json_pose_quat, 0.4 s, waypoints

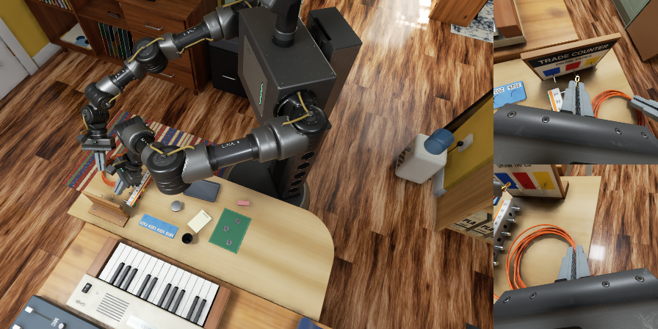R 719 -32 21, 21 65 -73, 95 -31 0, 4. L 651 119 77, 60 23 -76, 36 -93 0, 4. Base. Camera 378 671 1054, -18 -46 -87, -95 30 3
{"right": {"position": [0.719, -0.032, 0.021], "rotation": [0.217, -0.752, -0.546, -0.298], "gripper": 0.004}, "left": {"position": [0.651, 0.119, 0.077], "rotation": [0.063, -0.923, -0.170, -0.338], "gripper": 0.004}, "base": [0.000, 0.000, 0.000]}

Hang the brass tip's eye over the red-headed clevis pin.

{"right": {"position": [0.719, -0.031, 0.020], "gripper": 0.000}, "left": {"position": [0.661, 0.124, 0.076], "rotation": [0.062, -0.923, -0.169, -0.339], "gripper": 0.000}}
